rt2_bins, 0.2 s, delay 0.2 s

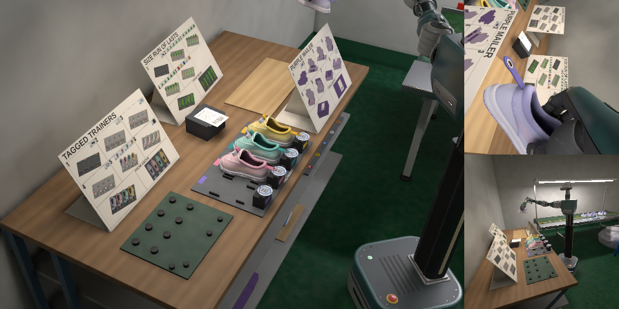R 269 -739 1207, 23 -41 -88, 87 49 0, 32, tips 16 24 124, 20 70 125, 4 71 125, -13 70 121, -28 69 109. Base. Camera 1070 1210 2115, -18 -74 -65, -97 23 0

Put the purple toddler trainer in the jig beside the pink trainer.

0 129 128 128 128 128 128 209 128 128 128 128 128 128 128 128 128 128 128 128 128 128 128 155 172 112
